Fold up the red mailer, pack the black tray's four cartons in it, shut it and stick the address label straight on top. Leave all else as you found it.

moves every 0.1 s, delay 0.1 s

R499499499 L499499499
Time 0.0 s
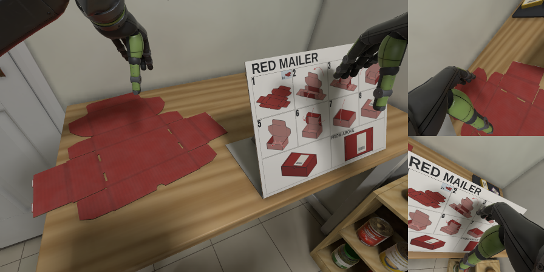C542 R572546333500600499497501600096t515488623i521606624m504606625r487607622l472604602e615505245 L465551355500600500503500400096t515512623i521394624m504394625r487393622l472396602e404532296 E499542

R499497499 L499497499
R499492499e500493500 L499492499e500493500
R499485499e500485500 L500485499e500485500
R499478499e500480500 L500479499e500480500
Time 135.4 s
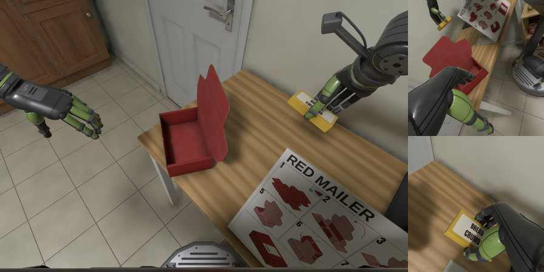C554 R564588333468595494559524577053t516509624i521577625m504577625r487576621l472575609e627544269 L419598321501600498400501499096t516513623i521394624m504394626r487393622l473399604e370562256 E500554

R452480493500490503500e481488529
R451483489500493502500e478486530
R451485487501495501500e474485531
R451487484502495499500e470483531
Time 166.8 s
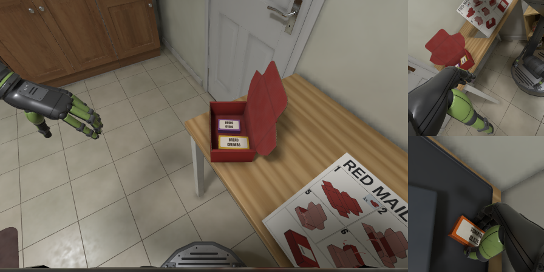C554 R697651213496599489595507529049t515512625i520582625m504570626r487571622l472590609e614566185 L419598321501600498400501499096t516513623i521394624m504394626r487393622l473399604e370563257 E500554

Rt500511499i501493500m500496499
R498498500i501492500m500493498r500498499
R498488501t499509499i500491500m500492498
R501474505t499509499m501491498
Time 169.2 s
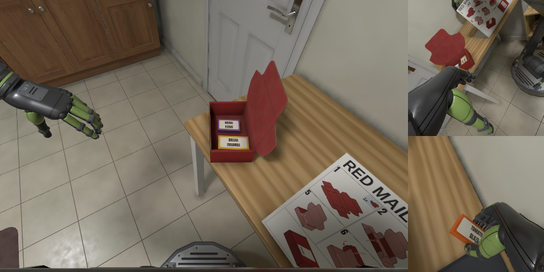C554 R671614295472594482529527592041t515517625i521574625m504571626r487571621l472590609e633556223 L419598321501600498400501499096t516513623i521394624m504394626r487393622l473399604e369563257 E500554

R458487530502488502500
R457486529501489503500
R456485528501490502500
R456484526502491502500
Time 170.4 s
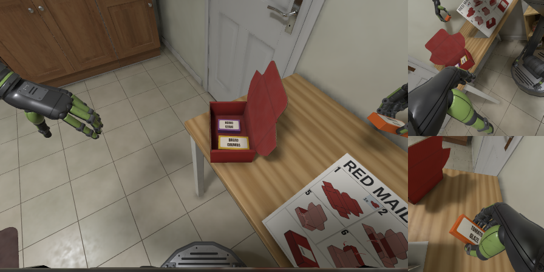C554 R613594328475594475490523597041t515517625i521574625m504571626r487571621l472590609e634551242 L419598321501600498400501499096t516513623i521394624m504394626r487393622l473399604e369563257 E500554

R452478513e495490525
R452478512500499499500e494486526
R452478510500499498500
R451479509500499498500
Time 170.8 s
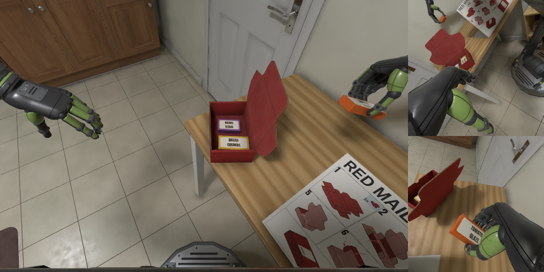C554 R592585334478594474487523596041t515517625i521574625m504571626r487571621l472590609e632546253 L419598321501600498400501499096t516513623i521394624m504394626r487393622l473399604e369563256 E500554

R451480509500500498500t497511498r501499501
R451482509501501497500
R449483508501502496500
R449486507501502496500t499511498m500490496r500497499e477477535
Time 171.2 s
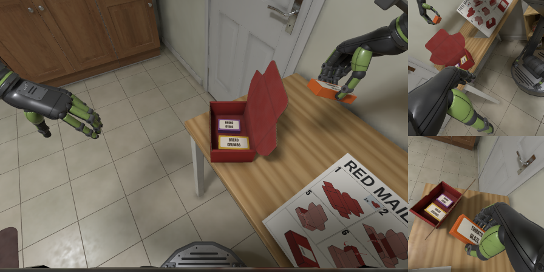C554 R571577339482595474488524596041t514517624i521573625m504572626r488572622l472590609e627539266 L419598321501600498400501499096t516513623i521394624m504394626r487393622l473399604e370563256 E500554

R448489507501502496500
R448496507501503494500
R449505507502503493500
R454517507504503493500
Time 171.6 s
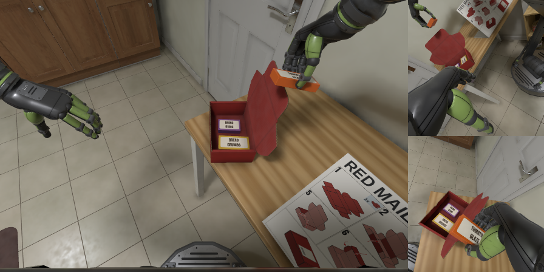C554 R548573343489596476493523597041t514516624i521573625m503571626r488571621l472590609e616530282 L419598321501600498400501499096t516513623i521394624m504394626r487393622l473399604e370562256 E500554

R461530507505502493500e467496530
R470539507505501493500e469502527
R478545506505501493500e474510524
R485549505505500494500e477516521
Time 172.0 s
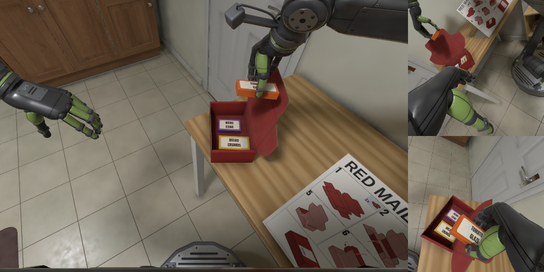C554 R531586346499598482499518598041t514516624i521573625m503571626r488571621l472590609e601528296 L419598320501600498400501499096t516513623i521394624m504394626r487393622l473399604e370562256 E500554

R491550504504500495500e482520517
R495550503504500496500e484523515
R497550503504500497500e486525513
R498548502503500498500e487527511
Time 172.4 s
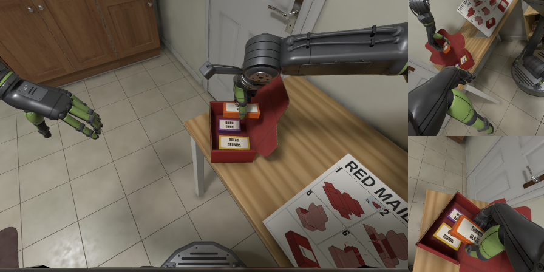C554 R526608349508599488500512599041t515516624i521573625m503571626r488571621l472590609e593536304 L419598320501600498400501499096t516513623i521394624m504394626r487393622l473399604e370562256 E500554

R500544500502500498500e490525508
R501532500t500512498m501491497r500499500e493518505
R501515499
hold
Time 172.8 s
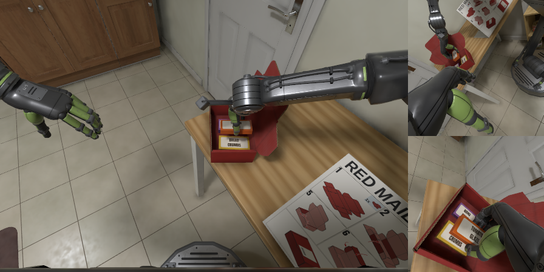C554 R525627349511599491500509600041t515516624i521573625m504571626r488571621l472590609e589546307 L419598320501600498400501499096t516513623i521394624m504394626r487393622l473399604e370562256 E500554

hold
hold
R502514499
R503528498500499500500
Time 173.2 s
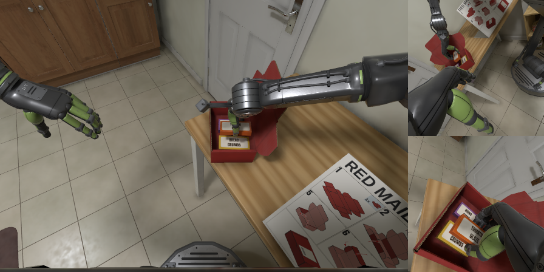C554 R525628350510599492500508600041t515516624i521573625m504571626r488571622l472590609e588547308 L419598320501600498400501499096t516513623i521394624m504394626r487393622l473399604e370562256 E500554

R503530497
R501524499
R501519499e494512502
R501515499t499509499m500493498e494508502
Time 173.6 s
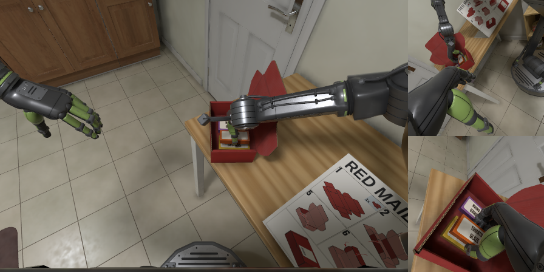C554 R526641349511599491499509600041t515516624i521573625m504571626r488571622l472590609e587555308 L419598320501600498400501499096t516513623i521394624m504394626r487393622l473399604e370562256 E500554

R501509499t500503500m500498500
R501504499t500499500i500501500m500501500r500501500l500501500
R501500499t500497500i500504500m500503500r500504500l500503499
Rt500495500i500506500m500505500r500506500l500505498
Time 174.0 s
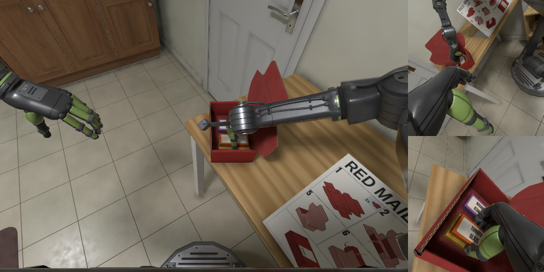C554 R526645349511599491499509600043t516515624i521574625m504572626r488572622l472590609e586557308 L419598320501600498400501499096t516513623i521394624m504394626r487393622l473399604e370562256 E500554

R501499499t500492500i500508500m500512499r500511500l500505498
Rt500497500m500509499l500501500
Rt499500500l500497501
Rl500495502
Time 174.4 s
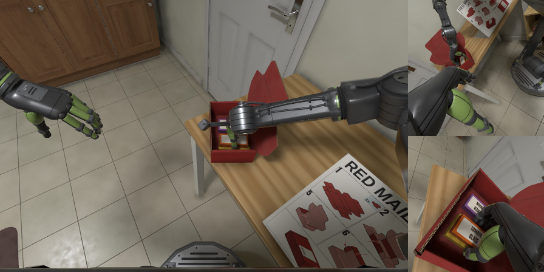C554 R526645349511599491499509600059t516509624i521582625m504583625r488582622l473594608e586557308 L419598320501600498400501499096t516513623i521394624m504394626r487393622l473399604e370562256 E500554

Rl500493501
R500500498t500501500
hold
R501499499
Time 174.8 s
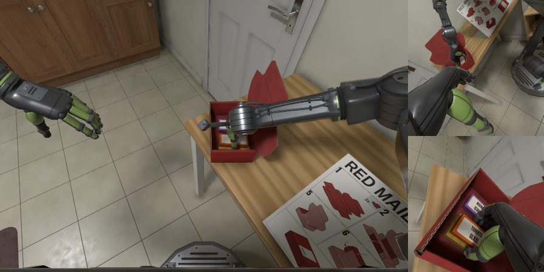C554 R526646349511599491499509600058t515510624i521582625m504583625r488583622l473586609e586558308 L419598320501600498400501499096t516513623i521394624m504394626r487393622l473399604e370562256 E500554

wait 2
R501476499
R501453499e509472498
R501444499500500502500e511465495
R503446500500500503500
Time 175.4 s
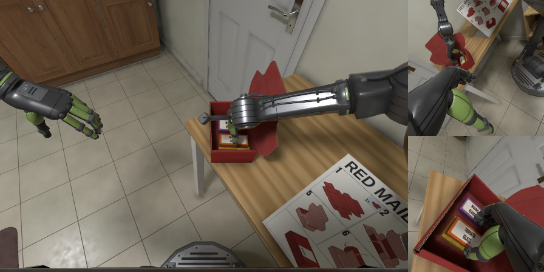C554 R526636349510599491499509600057t515510624i521582625m504583625r488583622l473586609e588552308 L419599320501600498400501499096t516513623i521394624m504394626r487393622l473399604e370562256 E500554

R506447501499500504500
R508446501499500505500
R510447501500500506500e519475484
R512448502500500507500e519477482
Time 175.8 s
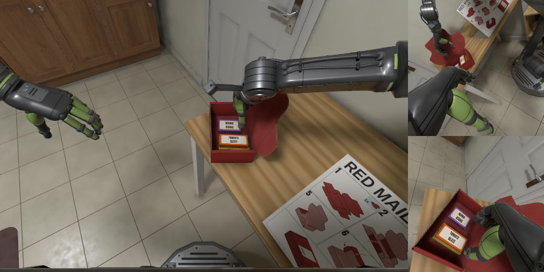C554 R528613350505599491499509600057t515510624i521582625m504583625r488583622l473586609e596540303 L419599320501600498400501499096t516513623i521394624m504394626r487393622l473399604e370563256 E500554

R516448501499500508500e522482479
R520449501499499508500i500501500r500501500
R527454501499499508500
R535461501499500509500t500499500i500501500
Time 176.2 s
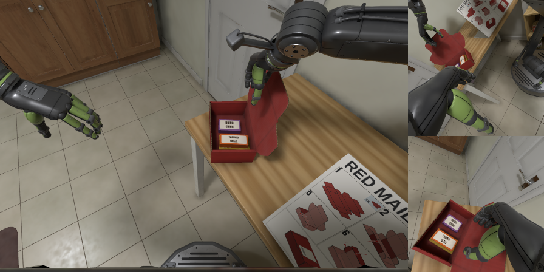C554 R534590351493599491498509600057t515511624i521583625m504583625r488583622l473586609e605531294 L419598320501600498400501499096t516513623i521394624m504394626r487393622l473399604e370562256 E500554

R544472500500500510500
R551485498500499509500i500501500m500501500r500501500l500501500e532511464
R553500496499499507500
R552510496499499506500t500499500i500501500m500501500r500501500l500501500
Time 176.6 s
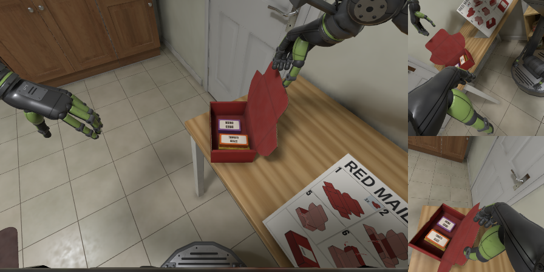C554 R551577351480597490496509599059t515510624i521584625m504584625r488584622l473586609e619534279 L419598320501600498400501499096t516513623i521394624m504394626r487393622l473399604e370562256 E500554

R551517495500499505500
R549521494500500504500t500499500i500501500m500501500r500501500l500501500
R547524493500501504500t500499500
R546525492500501503500t500499500i500501500m500501500r500501500
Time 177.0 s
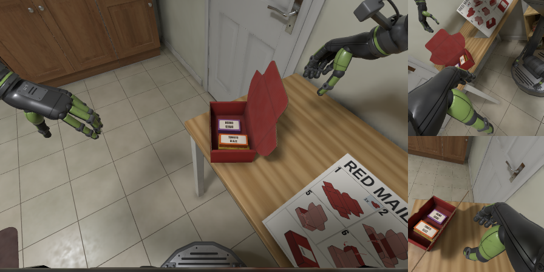C554 R573584350472595489494510599060t515509624i521585625m504584625r488585622l472587609e628543265 L419598321501600498400501499096t516513623i521394624m504394626r487393622l473399604e370563256 E500554

R545526491500501502500t500499500
R544527490500501502500t500498500i500501500m500501500r500501500
R544528489500502501500t500499500
R543528488500503501500t500499500i500501500m500501500r500501500l501499501
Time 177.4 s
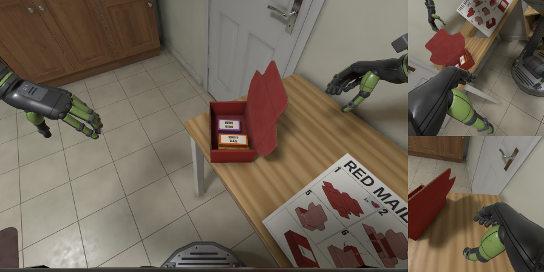C554 R593596346468594489495510599062t515508624i521585625m504585625r487586622l472588609e632549254 L419598321501600498400501499096t516513623i521394624m504394626r487393622l473399604e370563256 E500554

R542527486500505501500i500501500r500501500
R542527483501506500500t500499500i500501500m500502500r500501500l500501500
R541526480501506499500i500501500r500501500
R541524478500508498500t500498500i500501500r500501500l499502499
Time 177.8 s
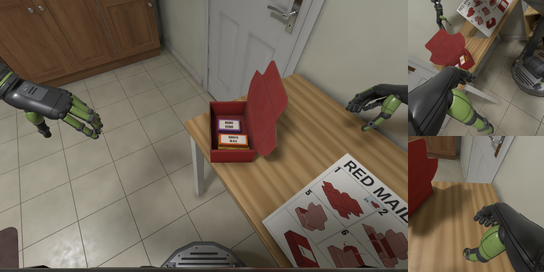C554 R612609340466594492502509600064t515507624i521586625m504587625r487587622l473588610e634552245 L419598321501600498400501499096t516513623i521394624m504394626r487393622l473399604e369563256 E500554

R540520475500510497500
R539517471500511496500i500501500r500501500l500502500
R538513466499512495500e499504469 Le500500499
R536509463498513494500i500501500m500501500r500501500e498504467
